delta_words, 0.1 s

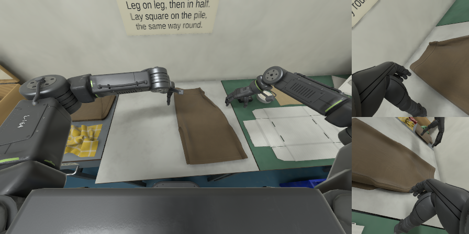R 318 482 398, 13 99 -3, -95 13 28, 75, tips 13 -5 105, 18 83 105, 3 83 105, -10 83 102, -23 81 89. L -27 437 416, 0 100 0, -20 0 -98, 75, tips 13 5 104, 18 -83 106, 3 -83 105, -11 -83 102, -23 -82 89. Base. Head 0 56. Camera 1335, 0 83 56, 100 0 0

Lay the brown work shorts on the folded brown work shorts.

R left 3 up 2 near 7 tipaway 1 cw 11 tipleft 1 close 1t500500500i500500500m500500500r500500500l499502498 L right 9 down 7 near 13 ccw 2 close 1t500499500i500500500m500500500r500500500l500499499 B500500500 E499500
